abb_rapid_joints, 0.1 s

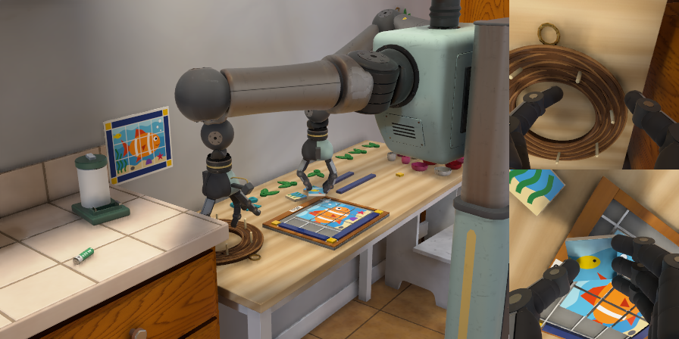R joints 101 13 -121 103 -60 4 -47, 472 -44 791, 0 0 -100, -70 -71 0, 31, tips 0 -23 145, 23 25 146, 0 25 146, -23 25 147. L joints 106 78 -120 125 -76 -5 52, 380 385 821, 1 -2 -100, -12 99 -2, 60, tips 0 39 145, 23 -101 131, 0 -38 147, -23 -102 129. Torso joints 673. Base. Camera -686 1192 1410, 72 -62 -32, -66 -75 -3
T_ROB_R: MoveAbsJ [101.2,13.0,-120.7,102.9,-60.2,4.2,-47.4], vmax, fine, tool0;
T_ROB_R: g_MoveTo 30.5;
T_ROB_R: Set_thumb [0.0,-23.4,144.8];
T_ROB_R: Set_index [23.0,24.8,146.1];
T_ROB_R: Set_middle [0.0,24.8,146.2];
T_ROB_R: Set_ring [-23.0,24.7,146.7];
T_ROB_L: MoveAbsJ [106.3,78.1,-119.8,125.0,-75.7,-5.1,52.0], vmax, fine, tool0;
T_ROB_L: g_MoveTo 60.0;
T_ROB_L: Set_thumb [0.0,39.5,145.3];
T_ROB_L: Set_index [23.0,-100.7,130.9];
T_ROB_L: Set_middle [0.0,-38.2,146.6];
T_ROB_L: Set_ring [-23.0,-102.1,129.2];
Set_torso [672.6];
Set_base [0.0,0.0,0.0];

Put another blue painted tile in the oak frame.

T_ROB_R: MoveAbsJ [102.2,3.4,-120.9,101.4,-57.7,5.7,-61.6], vmax, fine, tool0;
T_ROB_R: g_MoveTo 16.0;
T_ROB_R: Set_thumb [0.0,-12.1,141.0];
T_ROB_R: Set_index [23.0,21.8,145.3];
T_ROB_R: Set_middle [0.0,21.7,145.3];
T_ROB_R: Set_ring [-23.0,17.2,144.9];
T_ROB_L: g_MoveTo 59.8;
T_ROB_L: Set_thumb [0.0,40.1,145.4];
T_ROB_L: Set_index [23.0,-103.4,128.3];
T_ROB_L: Set_middle [0.0,-37.8,146.6];
T_ROB_L: Set_ring [-23.0,-102.2,129.1];
Set_base [-0.1,-0.1,0.0];
